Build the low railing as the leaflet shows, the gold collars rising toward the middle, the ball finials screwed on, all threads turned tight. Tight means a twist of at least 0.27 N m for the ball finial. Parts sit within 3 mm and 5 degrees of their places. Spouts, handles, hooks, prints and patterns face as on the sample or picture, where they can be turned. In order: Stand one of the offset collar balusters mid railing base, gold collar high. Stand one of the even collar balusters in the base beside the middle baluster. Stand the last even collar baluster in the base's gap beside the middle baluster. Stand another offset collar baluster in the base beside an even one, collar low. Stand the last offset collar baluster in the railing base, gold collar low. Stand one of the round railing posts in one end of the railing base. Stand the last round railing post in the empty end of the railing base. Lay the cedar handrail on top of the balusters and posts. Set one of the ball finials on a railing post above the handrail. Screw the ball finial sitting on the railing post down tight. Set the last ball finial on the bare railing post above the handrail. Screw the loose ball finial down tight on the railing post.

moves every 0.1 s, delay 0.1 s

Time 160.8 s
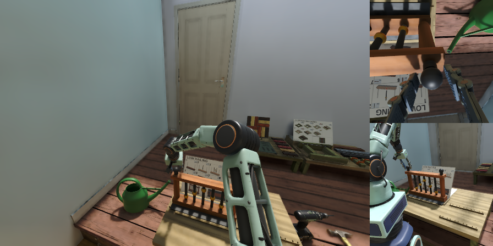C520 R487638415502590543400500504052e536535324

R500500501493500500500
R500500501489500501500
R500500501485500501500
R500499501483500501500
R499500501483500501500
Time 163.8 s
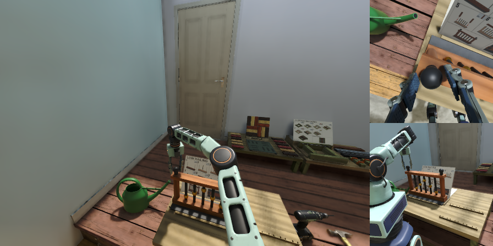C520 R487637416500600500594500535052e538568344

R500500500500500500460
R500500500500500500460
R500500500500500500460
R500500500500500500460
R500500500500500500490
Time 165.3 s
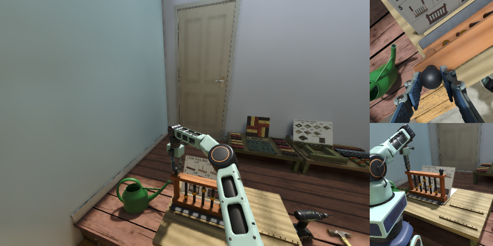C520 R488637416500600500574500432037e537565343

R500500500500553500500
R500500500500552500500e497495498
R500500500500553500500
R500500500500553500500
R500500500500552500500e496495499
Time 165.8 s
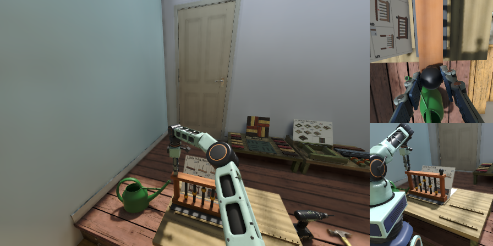C520 R487637416500600500483500401037e535562342

R500500500500553500500
R500500500500552500500
R500500500500553500500e496496499
R500500500500552500500
R500500500500552500500
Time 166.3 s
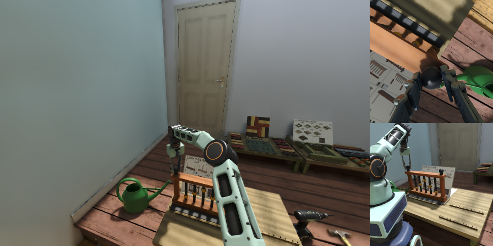C520 R488637416500600500408500460037e533559341

R500500500500553500500
R500500500500552500500
R500500500500553500500e495496498
R500500500500554500500
R500500500500554500500
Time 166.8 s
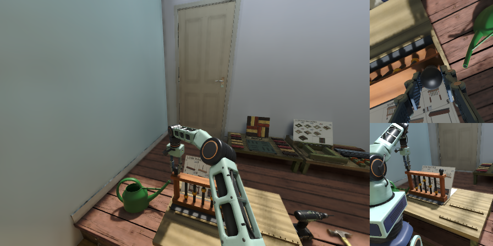C520 R488638415500600500416500554037e530556339

R500500500500553500500
R500500500500553500500e494497498
R500500500500554500500
R500500500500553500500
R500500500500549500500
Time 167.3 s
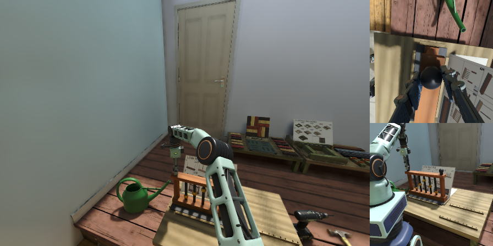C520 R487638415500600500501500600037e526554338

R500500500500531500500
hold
hold
R500500500500500500500
hold
R500500500500500500513
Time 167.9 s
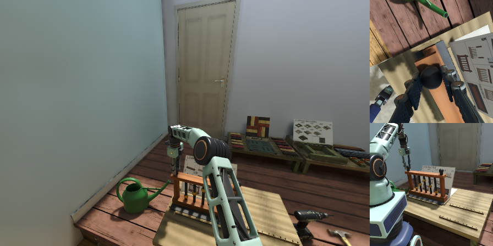C520 R487638415500600500546500589037e524553337

hold
hold
hold
R501500500500496500500
R500500500500477500500
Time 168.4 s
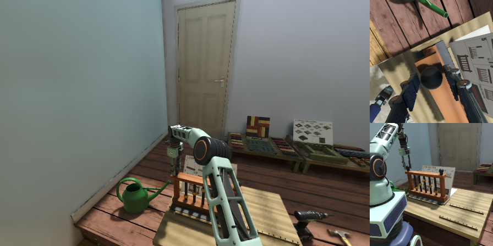C520 R487638415500600500545500589050e524553337

R500500500500456500500e509504504
R500500500500446500500
R500501500500445500500
R499500500500445500500
R500500500500445500500e508507504
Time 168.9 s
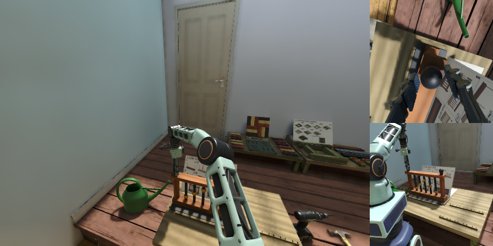C520 R487638415500600500463500593050e527554338

R501500500500444500500
R500500500499445500500
R499500500500444500500
R499501500500445500500e508506504
R501500500500444500500
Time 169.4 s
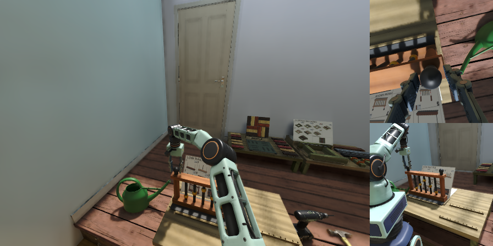C520 R487637416500600500401500514050e531557340

R501500501500446500500
R500500500500446500500
R499500500500444500500e505508503
R500500500500444500500
R500500500500446500500
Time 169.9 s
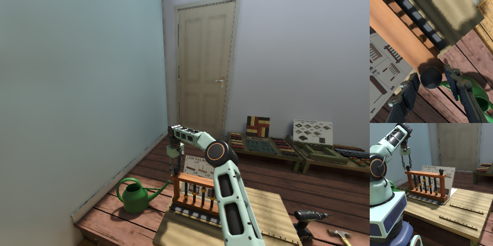C520 R487638416500600500437500422050e534560341

R500500500500445500500
R500500500500444499500e504507502
R500500500500444499500
R500501500500445500500
R500500500500444500500
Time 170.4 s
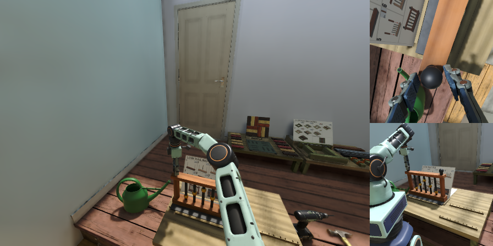C520 R487638416500600500535500406050e536564343

R500500500500445500500e505507502
R500500500500445500500
R500501500500448500500
R500500500500467500500
hold
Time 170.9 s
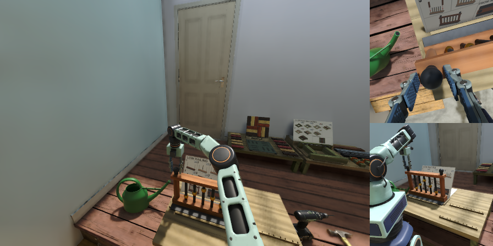C520 R487638416500600500597500477050e538567343

hold
R500500500500500500460
R500500500500500500460
R500500500500500500460
R500500500500500500460
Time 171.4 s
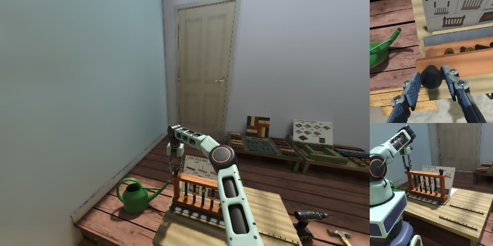C520 R488638416500600500598500481039e538567344

R500500500500500500490
R500500500500501500490
R500500500500501500490
R500500500500500500500
R500500500500503500500
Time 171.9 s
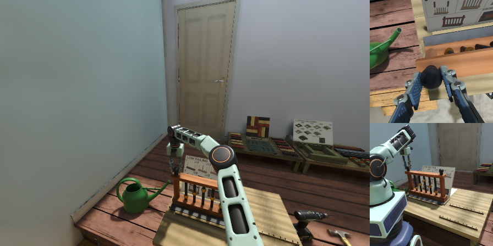C520 R487638416500600500598500481037e538567344

R500500500500523500500e500500500
R500500500500544500500
R500500500500553500500
R500500500500555500500e498495498
R500500500500556500500
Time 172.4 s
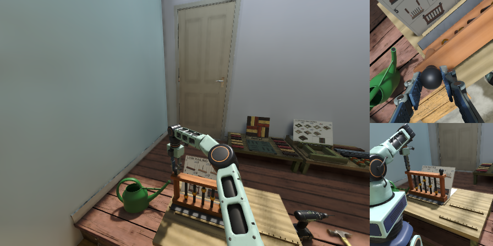C520 R488638416500600500567500426037e537566343

R500500500500556500500
R500500500500555500500
R500500500500555500500e497495498
R500500500500555500500
R500500500500556500500
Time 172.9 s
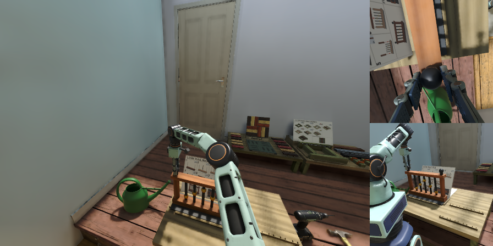C520 R487638416500600500469500405037e535562342

R500500500500555500500e496495498
R500500500500555500500
R500500500500555500500
R500500500500555500500e495495498
R500500501500555500500
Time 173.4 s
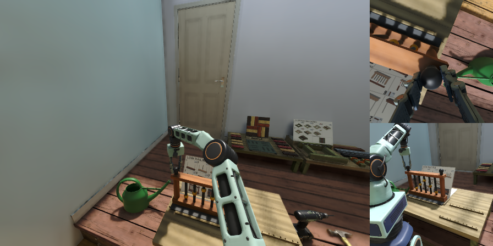C520 R488638415500600500402500478037e533559341

R500500501500556500500
R500500501500555500500
R500500500500556500500e495495498
R500500500500556500500
R500500500500555500500
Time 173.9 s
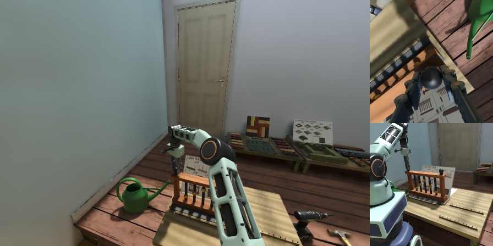C520 R487638415500600500432500573037e530556339

R500500500500556500500
R500500500500555500500e494496498
R500500500500555500500
R500500500500551500500
R500500500500532500500
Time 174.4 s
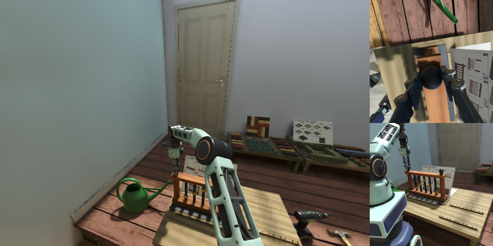C520 R487638415500600500528500596037e526553338

hold
hold
R500500500500500500500
hold
R500500500500500500513
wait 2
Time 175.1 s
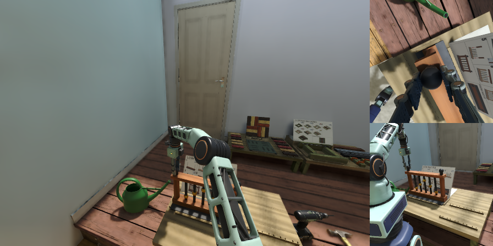C520 R487638415500600500546500589037e524553337

hold
R500500500500496500500
R500500500500477500500
R500500500500456500500e508505504
R500500500500446500500
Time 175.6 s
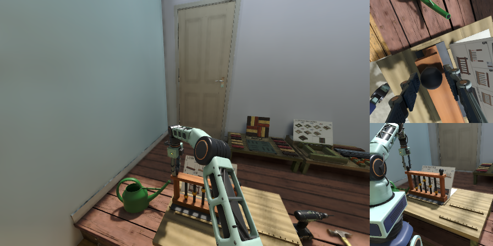C520 R487638416500600500533500594050e525553337

R501500500500445500500
R500500500500444500500
R500500500500445500500e508506504
R500500500500445500500
R500500500500445500500
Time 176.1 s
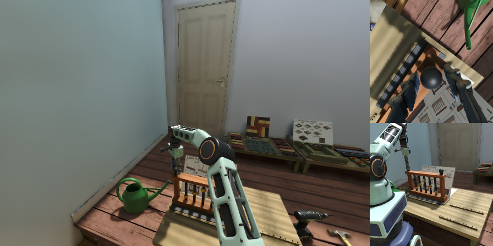C520 R487638416500600500436500577050e529556339

R500500500500445500500
R500500500500445500500e506507504
R500500500500445499500
R500500500500445500500
R499500500500445500500e506508504
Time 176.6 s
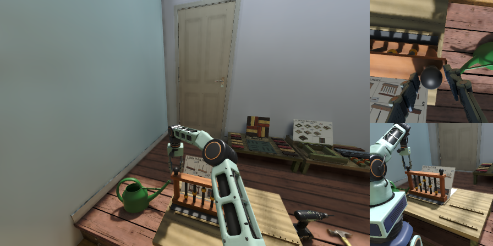C520 R488638415500600500401500484050e532558340

R501501500500444500500
R501500501500444500500
R500500500500444500500
R499500500500445500500e504507503
R500500500500445500500
